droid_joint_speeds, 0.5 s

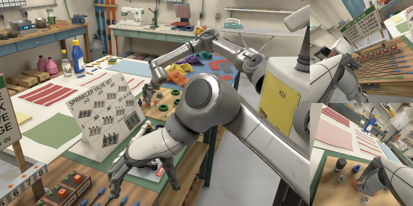R joints 54 91 -76 89 -123 58 -90, 550 -630 881, 0 0 -100, 49 -87 0, 0, tips 17 40 134, 17 63 136, 7 49 68, -11 47 60. L joints 56 87 -32 133 76 -84 61, 560 333 1179, 0 0 -100, -100 0 0, 104, tips 9 10 133, 25 -112 135, 6 -113 135, -11 -113 131. Torso joints 733. Base. Camera 560 716 1567, -4 -89 -46, -100 4 1

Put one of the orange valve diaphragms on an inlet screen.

[0.17, 0.16, 0.13, 0.47, 0.05, 0.33, 0.04, 0.99, 0.000, 0.000, 0.000, 0.000, 0.000, 0.000, 0.000, 0.000, 0.000, 0.000, 0.000, 0.000, 0.00, -0.01, 0.00, -0.01, 0.00, 0.00, 0.00, 0.00, 0.000, 0.000, 0.000, 0.000, 0.000, 0.000, 0.000, 0.000, 0.000, 0.000, 0.000, 0.000, 0.000, 0.000, 0.000, 0.000]
